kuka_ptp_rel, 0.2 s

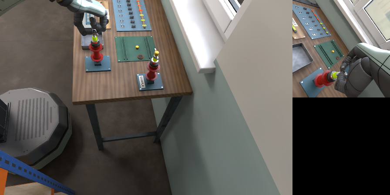R joints 14 1 122 11 -86 -30, 544 -66 954, 5 -15 -99, 96 27 1, 3, tips 22 39 128, 25 69 130, 8 54 77, -14 51 68. Torso joints 725. Base. Camera 529 -666 1467, 23 48 -85, 96 -24 13

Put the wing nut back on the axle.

PTP_REL {A1 0.22, A2 -0.24, A3 -0.75, A4 0.17, A5 0.93, A6 -0.37}
GRIP(0.0)
